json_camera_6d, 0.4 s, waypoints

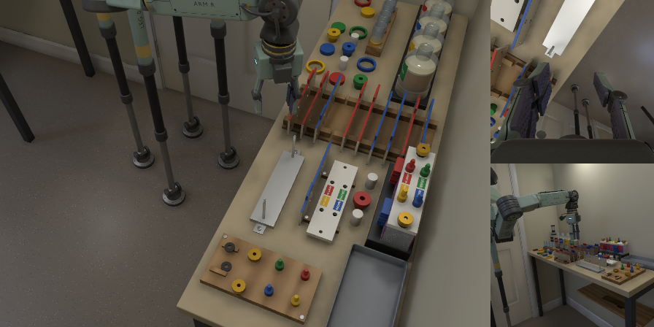R 63 -125 989, 0 61 79, -98 14 -11, 58. Base. Camera 889, -1 -62 -78
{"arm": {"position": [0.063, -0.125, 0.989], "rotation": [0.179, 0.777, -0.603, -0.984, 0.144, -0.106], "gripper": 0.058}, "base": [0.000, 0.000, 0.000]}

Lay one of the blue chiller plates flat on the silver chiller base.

{"arm": {"position": [0.125, -0.011, 0.961], "rotation": [-0.270, 0.759, -0.593, -0.963, -0.208, 0.172], "gripper": 0.020}, "base": [0.000, 0.000, 0.000]}
